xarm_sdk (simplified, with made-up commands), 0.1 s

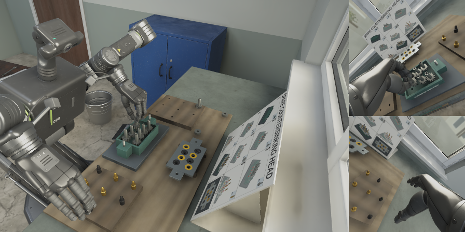R 550 -353 165, 0 0 -100, 100 -1 0, 96, tips 15 -12 123, 21 106 124, 4 106 125, -13 107 122, -28 104 102. L 486 14 115, 7 0 -100, -100 2 -7, 3, tips 15 -38 124, 24 -58 126, 7 -54 125, -10 -41 61, -21 -40 56. Base. Camera 875 -550 633, -31 74 -60, 91 42 5
right.set_servo_cartesian([549.9, -353.5, 165.4, 179.9, -0.1, 89.6])
right.set_gripper_position(850)
right.move_thumb(14.9, -12.0, 123.1)
right.move_index(21.1, 105.7, 124.2)
right.move_middle(3.9, 106.3, 125.3)
right.move_ring(-12.5, 106.7, 121.6)
right.move_little(-28.2, 104.4, 102.2)
left.set_servo_cartesian([485.9, 14.4, 115.0, -175.9, 0.1, -90.9])
left.set_gripper_position(27)
left.move_thumb(15.1, -37.6, 124.3)
left.move_index(24.3, -57.8, 125.5)
left.move_middle(7.0, -53.6, 125.3)
left.move_ring(-9.5, -40.8, 61.3)
left.move_little(-21.2, -40.1, 55.8)
base.move(0.0, 0.0, 0.0)

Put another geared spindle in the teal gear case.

right.set_servo_cartesian([549.6, -353.3, 165.7, 179.9, 0.0, 89.6])
left.set_servo_cartesian([485.2, 14.6, 114.0, -175.9, 0.1, -90.9])
left.set_gripper_position(0)
left.move_thumb(15.9, -42.4, 122.9)
left.move_index(23.6, -54.3, 124.4)
left.move_middle(7.0, -53.2, 125.1)
left.move_ring(-9.6, -40.9, 61.0)
left.move_little(-20.9, -40.1, 55.8)
base.move(0.0, -0.1, 0.0)
